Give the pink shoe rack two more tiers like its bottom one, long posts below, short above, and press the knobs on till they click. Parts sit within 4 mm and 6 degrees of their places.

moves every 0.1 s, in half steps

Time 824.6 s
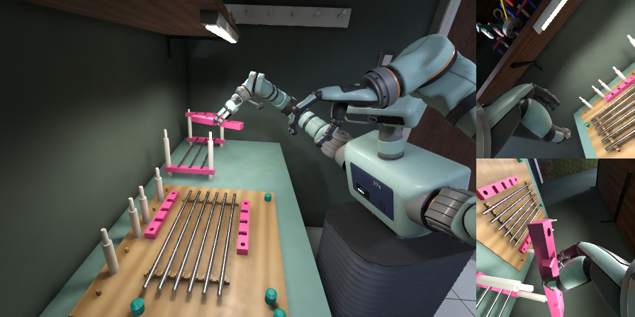C525 R485561462443581514462490408025t513524606i519562608m502562609e567557521 L533533344458591499591542502043t509489604i518433606m504433605e606541290

R424486520502464502500
R416498524502466502500e439508451
R416510528502468502500
R428520525502474502500
R446530520502482502500
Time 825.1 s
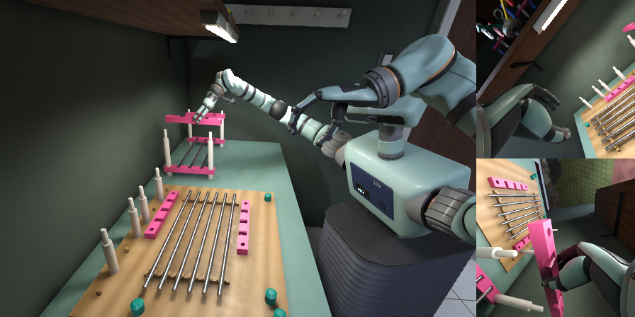C525 R462562468441581496493490401025t513524606i519562608m502562609e551559508 L533533344458591499591542502043t509489604i518433606m504433605e606541290

R469528516502488502500
R485522509502492502500
R498510504
R502500500
hold
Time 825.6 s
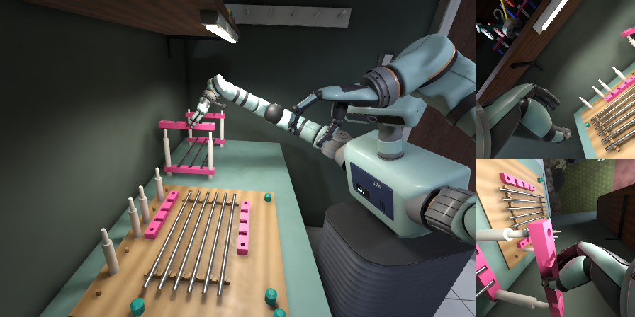C525 R457568470441580492500491400025t513524606i519562608m502562609e547562503 L533533344458591499591542502043t509489604i518433606m504433605e606540290

hold
hold
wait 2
R506496498
hold
hold
